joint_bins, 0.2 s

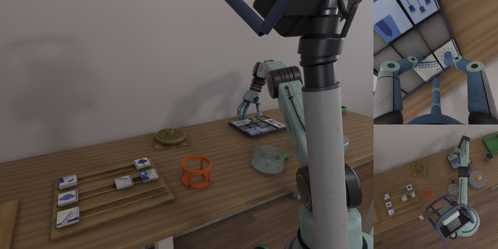R joints 55 42 50 27 91 -62, 436 -434 818, 13 30 -95, 99 6 15, 55, tips 0 -39 147, 24 14 144, -33 21 147. Torso joints 27. Base. Camera -61 614 1260, 60 -70 -39, -76 -64 -2

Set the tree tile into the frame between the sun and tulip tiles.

128 128 128 128 128 128 107 128 128 128 130 130 128 128 128 128 128 128 128 128
